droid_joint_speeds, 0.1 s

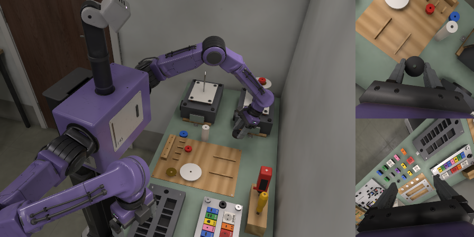R joints 159 79 48 123 64 134 -170, 369 -330 373, 0 0 -100, 29 96 0, 94. L joints 123 18 -16 81 33 -77 27, 460 401 112, -33 -26 -91, -61 79 -1, 47. Torso joints 780. Base. Camera 630 -636 1092, -32 68 -66, 90 44 1

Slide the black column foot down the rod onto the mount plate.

[0.00, 0.00, 0.00, 0.00, 0.00, 0.00, 0.00, 0.00, 0.55, 0.11, -0.41, 0.44, -0.34, -0.02, -0.49, 0.60, 0.000, 0.000, 0.000, 0.00]
